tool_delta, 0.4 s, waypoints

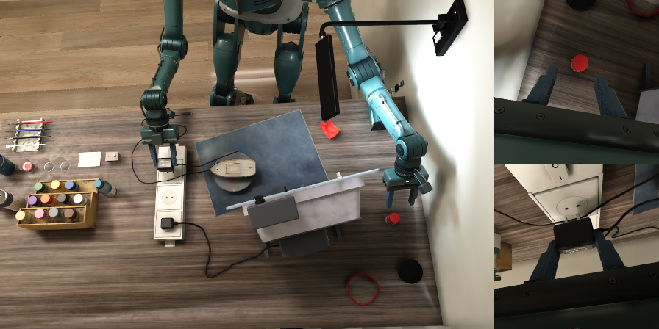R -356 1187 418, 1 71 -70, 100 0 1, 51. L 373 1181 270, 5 86 -51, -99 0 -10, 56. Base. Camera 2039, -7 94 32, 100 7 0

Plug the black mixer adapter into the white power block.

R501502506499501500490 L498506518500508500488 B500500500
